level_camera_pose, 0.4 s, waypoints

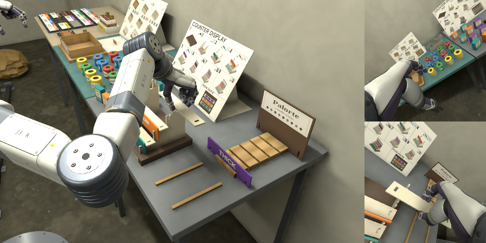R -9 457 706, 0 100 0, 86 0 50, 29, tips 15 26 124, 23 70 125, 6 70 125, -10 43 56, -22 42 51. L -699 390 1187, 15 98 9, -84 18 -51, 76, tips 15 -1 125, 24 -92 125, 6 -92 125, -10 -40 66, -21 -39 59. Base. Camera 664, 0 59 81, 100 0 0
R498614427500600500586500550029t500500500i500500500m500500500r500500500l500500500 L325598547515598509416518449076t500500500i500500500m500500500r500500500l500500500 B500500500

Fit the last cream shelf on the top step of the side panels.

R481618451500600501584500554014t502517495i499491498m500492497 Lt500500499
